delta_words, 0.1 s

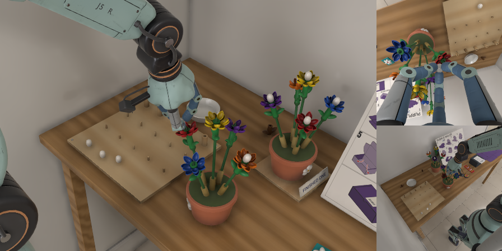R -5 617 762, 18 95 26, -2 -26 96, 8, tips 0 -12 146, 11 6 147, -10 6 147. Base. Camera 1658, 1 64 77, 100 -2 0

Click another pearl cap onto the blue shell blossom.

R right 5 up 12 near 52 tipaway 2 tipright 2 close 8t500506497i492496496m507495495 B500500500
